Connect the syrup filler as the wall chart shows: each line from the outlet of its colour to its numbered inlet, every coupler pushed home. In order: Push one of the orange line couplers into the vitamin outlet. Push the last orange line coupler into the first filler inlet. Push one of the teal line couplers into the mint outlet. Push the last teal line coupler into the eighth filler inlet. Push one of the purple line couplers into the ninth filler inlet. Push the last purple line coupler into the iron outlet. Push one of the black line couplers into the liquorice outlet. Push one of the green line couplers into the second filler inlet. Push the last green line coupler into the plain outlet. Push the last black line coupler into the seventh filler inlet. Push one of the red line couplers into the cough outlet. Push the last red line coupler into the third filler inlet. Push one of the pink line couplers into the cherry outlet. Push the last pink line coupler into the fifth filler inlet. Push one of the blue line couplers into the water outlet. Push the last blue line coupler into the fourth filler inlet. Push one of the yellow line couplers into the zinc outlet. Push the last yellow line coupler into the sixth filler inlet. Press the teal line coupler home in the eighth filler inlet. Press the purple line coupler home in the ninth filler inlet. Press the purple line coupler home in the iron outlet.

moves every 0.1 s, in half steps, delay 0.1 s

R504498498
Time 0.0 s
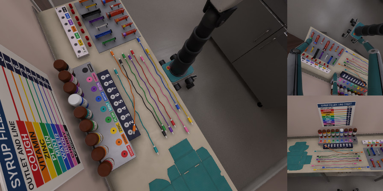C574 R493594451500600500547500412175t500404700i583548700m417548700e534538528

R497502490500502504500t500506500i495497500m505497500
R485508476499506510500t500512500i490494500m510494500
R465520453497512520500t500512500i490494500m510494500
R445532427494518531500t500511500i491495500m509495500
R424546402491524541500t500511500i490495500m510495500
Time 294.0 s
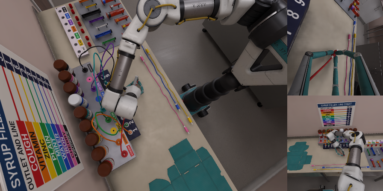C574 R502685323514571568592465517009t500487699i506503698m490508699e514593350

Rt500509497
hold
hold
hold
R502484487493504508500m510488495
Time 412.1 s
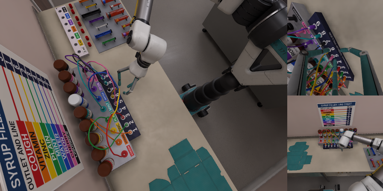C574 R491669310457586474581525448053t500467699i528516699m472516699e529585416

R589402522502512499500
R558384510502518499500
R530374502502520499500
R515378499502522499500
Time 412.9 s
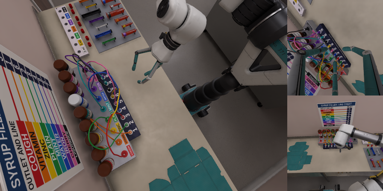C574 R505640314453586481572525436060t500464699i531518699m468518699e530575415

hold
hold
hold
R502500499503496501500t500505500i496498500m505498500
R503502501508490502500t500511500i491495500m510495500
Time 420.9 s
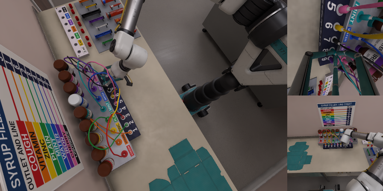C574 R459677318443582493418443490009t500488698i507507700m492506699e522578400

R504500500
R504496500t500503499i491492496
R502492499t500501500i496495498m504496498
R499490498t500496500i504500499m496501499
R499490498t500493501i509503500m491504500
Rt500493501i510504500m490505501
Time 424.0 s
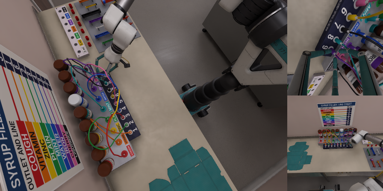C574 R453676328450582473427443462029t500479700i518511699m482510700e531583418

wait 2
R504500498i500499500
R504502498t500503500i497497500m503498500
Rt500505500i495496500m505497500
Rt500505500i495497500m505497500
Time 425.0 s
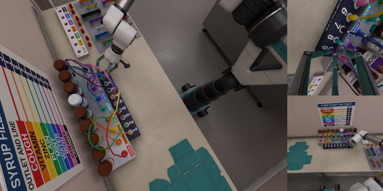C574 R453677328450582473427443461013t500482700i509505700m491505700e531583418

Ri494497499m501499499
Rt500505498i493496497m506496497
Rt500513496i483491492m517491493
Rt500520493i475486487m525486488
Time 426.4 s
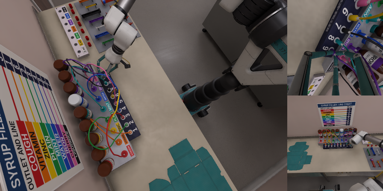C574 R453678328449582473428442462006t500487697i504506699m495507699e531584418

hold
R511520503
R510518501
R507514501
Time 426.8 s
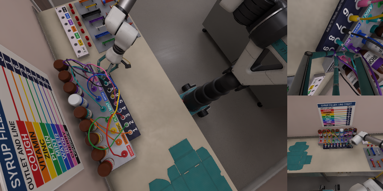C574 R454678328449581473428442462007t500489696i504508699m495508699e532584419

R505508502
R504502503
R504500503
hold
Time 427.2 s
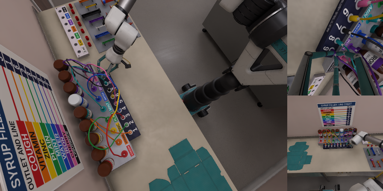C574 R454678328449582473428442462006t500490696i504507699m495508699e532584419

R505500502
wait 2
R505500502
R505498502t500515495m525482487
Rt500510497i483486491m517486491
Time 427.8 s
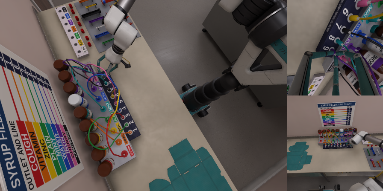C574 R453677328450582473427443462006t500489697i505506699m495507699e532584419

Rt500501500i499496497m502495497
Rt500494502i510502500m491502500
Rt500493502i511503500m489502500
Rt500493502i511503501m489502501
R505494497t500498501i508502501m495502501
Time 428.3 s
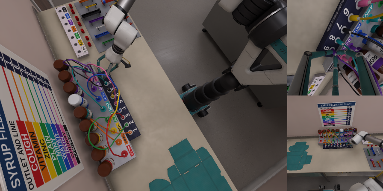C574 R454678329450582474427443462021t500482699i513508699m485508699e532584419

R512492501i506502501m500500501
R522486506
R544476519
R568466529i502501501e548500556
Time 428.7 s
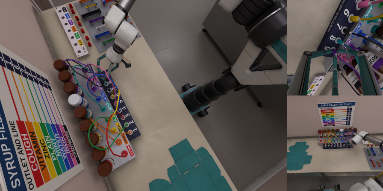C574 R455677329450582474427443462026t500481700i519510700m484509700e534584421

R591458530500504500500i498500500
R604456516500508500500t500503500i496499500m504498500
R608458481502518499500t500505500i494497500
R599464444502528499500i494497500
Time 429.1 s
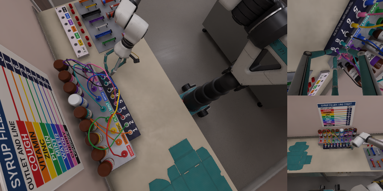C574 R466672333449582474427443463025t500482700i518510700m485508700e540584428

R577472415502532499500i497499499m503499499
R547482406500532500500t500501500i497499500m501500500
R511490424500524500500
R482494446i499499500
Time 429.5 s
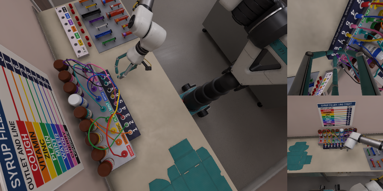C574 R479667322446582483421443475015t500486700i512508700m489507700e530578416

R458496468e475490457
R443496479t500498500i502501500m498501500e483492468
R432496480t500494500i506503500m494503500
R425498479t500494500i505503500
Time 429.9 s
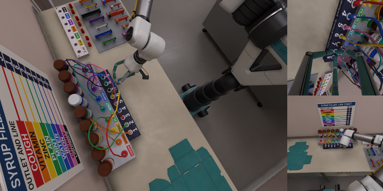C574 R474667317445583486420444479015t500486700i512507700m488507700e527577410

R420498477
R420500477
R420504477
R422508478
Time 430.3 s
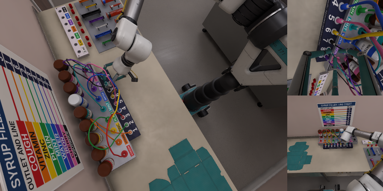C574 R460667314446583485420444479027t500480700i517509700m482510700e523577403

R428514480
R435518481
R443522483
R454520486e485512467
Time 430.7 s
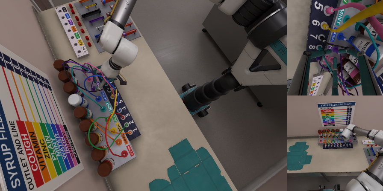C574 R449670310446583485420444479027t500480700i517510700m482510700e520579397

R467516490
R478508494i501501500
R491506496
hold
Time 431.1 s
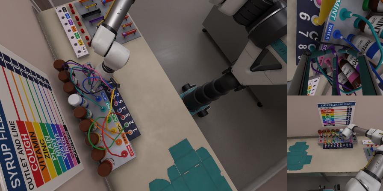C574 R443672309446583485420444479027t500480700i517510700m482510700e519579394

hold
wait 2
R503496501
R503494501t500503500i497498500m503498500
Rt500505500i496497500m505497500
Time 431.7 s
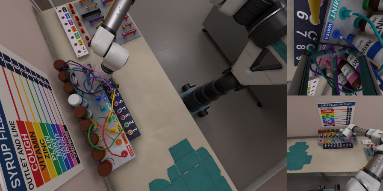C574 R442673309445582485420443479027t500480700i517510700m483510700e519580394

Rt500505500i496497500m505497500
Rt500500499i495497500m505497500
Ri495498500m505497500
Ri495498500m505497500
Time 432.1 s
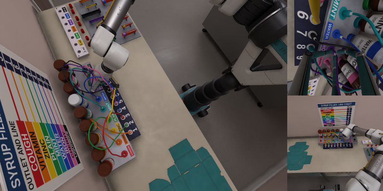C574 R443672309445582485420443479016t500482700i512506700m489506700e519579394

Ri495497500m505497499
Rt500499501i496497500m505497500
Ri499499500m501500500
Rt500508498i490494495m511494495
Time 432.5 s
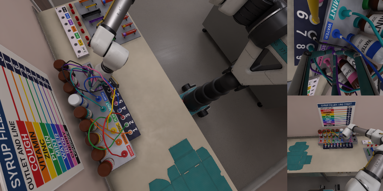C574 R442672309445582485420443479011t500481700i508504700m493504700e519579394

Rt500518494i479488490m522488489
Rt500523491i472484485m529484484
hold
R504500500m527484486
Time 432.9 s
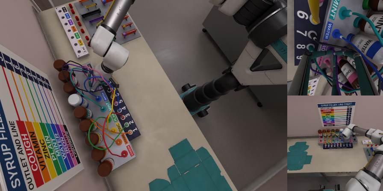C574 R443672309445582485420443479006t500485698i505504699m495503699e519579394

R506502499
R506510499
R506516499
R507522501
R508524502
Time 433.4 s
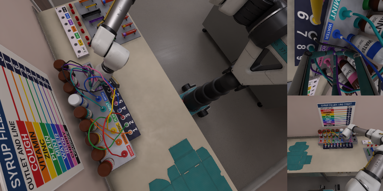C574 R443673309445582485421443479005t500486697i505505699m496505699e519580394

R509522504
R511520503
R513520502
hold
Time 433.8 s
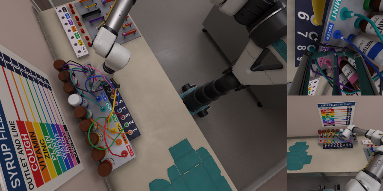C574 R443673309444582485421442479006t500488697i505507699m496507699e519580394

R509518500
R506514499
R504508500
R504502500
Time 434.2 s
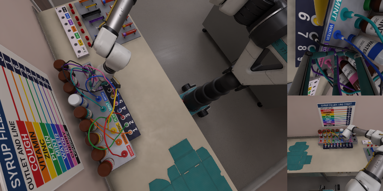C574 R443673309444582485421442479006t500490696i505508699m496507699e519580394

R504500500
hold
R507500501
R507500501
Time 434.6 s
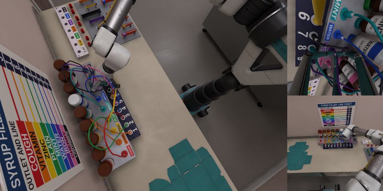C574 R443673309445582485421443479005t500489697i505507699m496507699e519580394

hold
hold
R506498499
R506494499t500515495
Rt500510497i483486491m518486491
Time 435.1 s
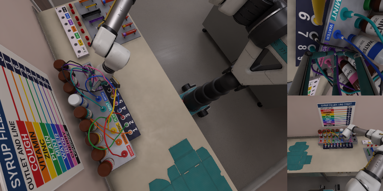C574 R443673309445582485421443479005t500489697i505506699m495506699e519580395

Rt500500501i499496497m501496497
Rt500494502i510503500m489503500
Rt500493502i512504500m488504500
Rt500493502i512504501m488504501
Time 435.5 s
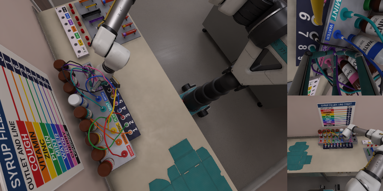C574 R444673309445582485420443479014t500484699i510507698m490507699e519580395

Rt500497501i508503501m495502501
Ri505502501m499500501
Rt500501499m501500500
Ri501501500
R504496500
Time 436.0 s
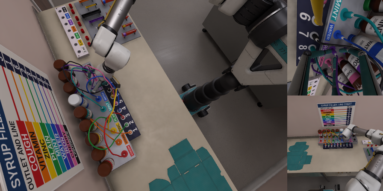C574 R444673309445582485420443479028t500481699i520511700m483510699e519580395

R514492501i499500500
R525486505i498499500
R544480510
R559476513i498499500
R576474518
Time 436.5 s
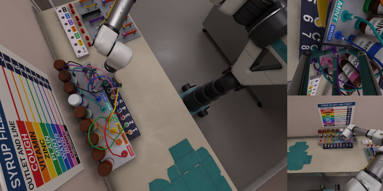C574 R446672310445582485420443479027t500481699i519510700m483510699e520579397

R588474521e524488548
R600474526e527486549
R610480527
R615488529
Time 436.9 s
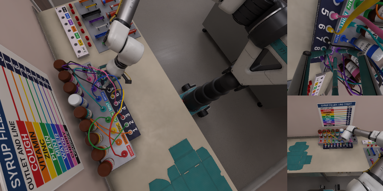C574 R458668313445582485421443479026t500481699i517510700m483510699e523577404

R617494528
R618496529
R615494529t500496500i503501500m497502500
R610486527t500491500i507504500m492504500
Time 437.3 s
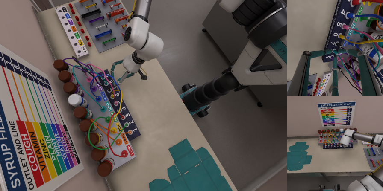C574 R476667318445582485421443479026t500481699i517510700m483510699e528577411

R605476525t500489500i509506500m490506500e528496539
R594462522m493504500e527492533
R583450519i504502500
R568444516
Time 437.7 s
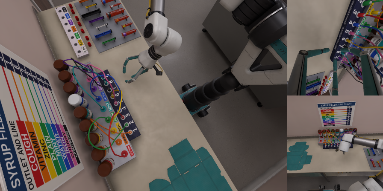C574 R492664322445582485421443479048t500469699i526515700m474515699e532577417

R551440511
R533446507
R520454503
R509470500
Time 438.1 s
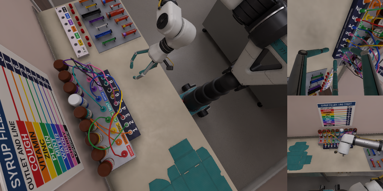C574 R501655325445582485421443479050t500469699i527515700m473516700e535575421

hold
R504492498
hold
hold
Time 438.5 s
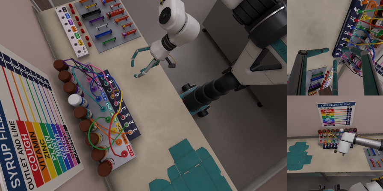C574 R502652325445582485420443479050t500469699i527515700m473516699e535574422

hold
hold
hold
hold
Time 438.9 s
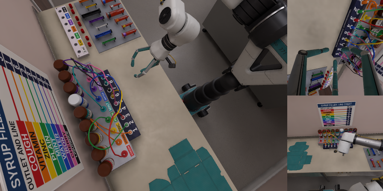C574 R502652325445582485420443479050t500469699i527515700m473516699e535574422

hold
hold
hold
hold
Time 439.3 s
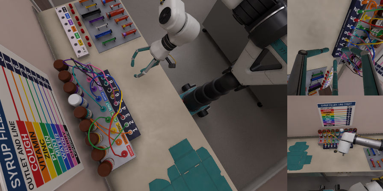C574 R502652325445582485420443479050t500469699i527515700m473516699e535574422

done
